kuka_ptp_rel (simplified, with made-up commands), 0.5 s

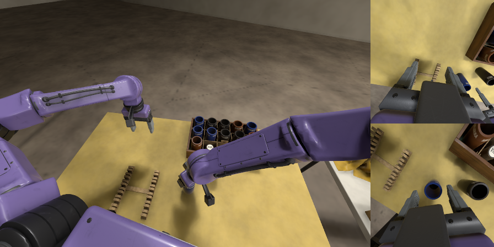R joints 133 -4 52 121 -72 -34 68, 329 73 139, 16 23 -96, 80 -59 -1, 72. L joints 133 70 46 116 -48 -99 82, 442 320 222, -1 0 -100, 20 -98 0, 72. Torso joints 768. Base. Head 18 49. Camera 125 24 702, 63 20 -75, 30 -95 0

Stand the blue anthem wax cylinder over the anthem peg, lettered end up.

R: PTP_REL {A1 -1.19, A2 -4.72, A3 -3.30, A4 -0.90, A5 -6.67, A6 4.28, A7 5.20}
